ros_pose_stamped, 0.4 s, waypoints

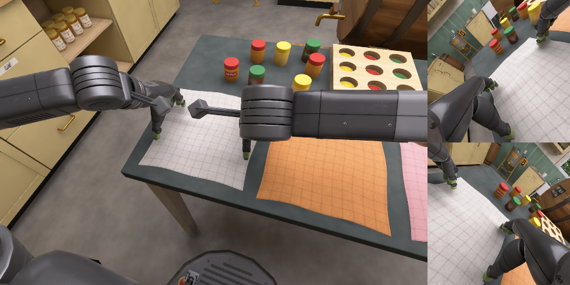R 442 70 24, 1 0 -100, 99 16 1, 96, tips 15 -12 123, 21 106 124, 4 106 125, -13 107 121, -28 104 102. L 429 276 24, 2 0 -100, -99 11 -2, 96, tips 15 12 123, 21 -106 124, 4 -106 126, -12 -107 121, -27 -103 103. Base. Head 20 48. Camera 142 29 438, 50 23 -83, 34 -94 -5
right_pose: {position: {x: 0.4424, y: 0.0701, z: 0.0244}, orientation: {x: 0.646, y: 0.763, z: 0.004, w: 0.002}}
right_gripper: {position: 0.0960}
right_thumb: {thumb_x: 0.0152, thumb_y: -0.0122, thumb_z: 0.1230}
right_index: {index_x: 0.0206, index_y: 0.1059, index_z: 0.1241}
right_middle: {middle_x: 0.0038, middle_y: 0.1062, middle_z: 0.1251}
right_ring: {ring_x: -0.0127, ring_y: 0.1070, ring_z: 0.1214}
right_little: {little_x: -0.0280, little_y: 0.1045, little_z: 0.1021}
left_pose: {position: {x: 0.4292, y: 0.2759, z: 0.0243}, orientation: {x: -0.667, y: 0.745, z: -0.006, w: 0.006}}
left_gripper: {position: 0.0960}
left_thumb: {thumb_x: 0.0150, thumb_y: 0.0123, thumb_z: 0.1230}
left_index: {index_x: 0.0208, index_y: -0.1055, index_z: 0.1241}
left_middle: {middle_x: 0.0039, middle_y: -0.1064, middle_z: 0.1255}
left_ring: {ring_x: -0.0124, ring_y: -0.1068, ring_z: 0.1213}
left_little: {little_x: -0.0274, little_y: -0.1033, little_z: 0.1028}
base: {forward: 0.0000, left: 0.0000, turn_left: 0.000}
head: {pan: 0.348, tilt: 0.838}

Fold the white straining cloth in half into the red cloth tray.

right_pose: {position: {x: 0.4432, y: 0.0716, z: 0.0141}, orientation: {x: 0.655, y: 0.756, z: 0.001, w: 0.000}}
right_thumb: {thumb_x: 0.0146, thumb_y: -0.0127, thumb_z: 0.1235}
right_index: {index_x: 0.0206, index_y: 0.1062, index_z: 0.1242}
right_middle: {middle_x: 0.0037, middle_y: 0.1062, middle_z: 0.1250}
right_ring: {ring_x: -0.0134, ring_y: 0.1064, ring_z: 0.1222}
right_little: {little_x: -0.0285, little_y: 0.1042, little_z: 0.1021}
left_pose: {position: {x: 0.4279, y: 0.2759, z: 0.0143}, orientation: {x: -0.663, y: 0.749, z: -0.004, w: 0.001}}
left_thumb: {thumb_x: 0.0155, thumb_y: 0.0122, thumb_z: 0.1230}
left_index: {index_x: 0.0208, index_y: -0.1056, index_z: 0.1241}
left_middle: {middle_x: 0.0041, middle_y: -0.1067, middle_z: 0.1256}
left_ring: {ring_x: -0.0126, ring_y: -0.1069, ring_z: 0.1211}
left_little: {little_x: -0.0276, little_y: -0.1047, little_z: 0.1024}
head: {pan: 0.346, tilt: 0.839}
